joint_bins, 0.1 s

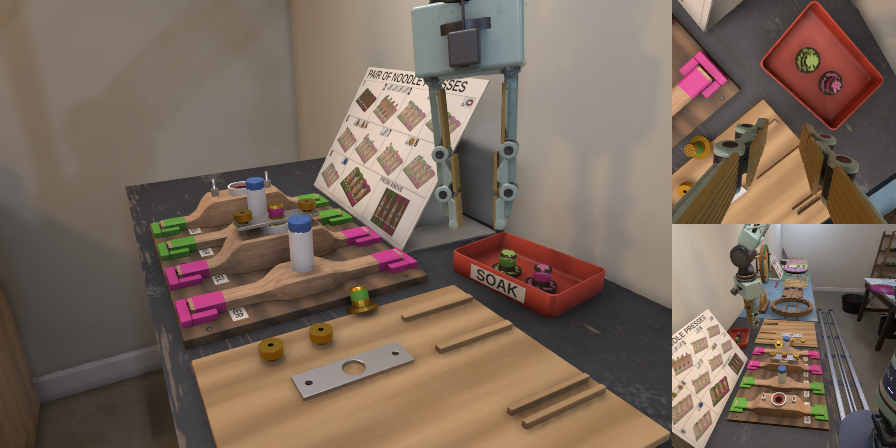R joints 15 43 101 -15 34 -45, 793 -256 118, 1 -16 -99, 68 -73 12, 41. Torso joints 146. Camera 398 -697 329, 38 85 -37, 90 -42 -3

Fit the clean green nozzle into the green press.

124 123 140 108 123 121 59 128
